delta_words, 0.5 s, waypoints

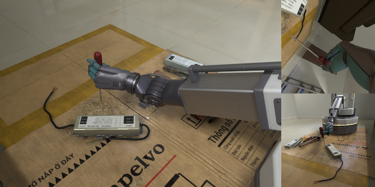R -140 441 594, -45 3 89, -89 -10 -45, 17, tips 13 29 125, 24 60 122, 6 61 126, -12 60 118, -27 79 107. Camera 655, 0 68 73, 100 0 0

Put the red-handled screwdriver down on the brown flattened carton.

R up 4 near 43 tipaway 6 ccw 20 tipright 3 close 16t501521494i498493498m500489496r500499500l500500500
